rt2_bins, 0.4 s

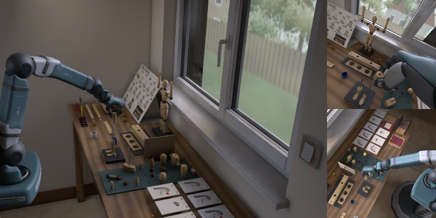R 497 325 255, -5 34 -94, 99 16 1, 9, tips 15 28 124, 16 62 125, 7 44 63. Base. Camera 342 -1376 1004, 21 90 -39, 98 -21 4

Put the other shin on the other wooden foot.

0 127 130 128 128 128 129 255 128 128 128 128 128 128 128 128 128 128 128 128
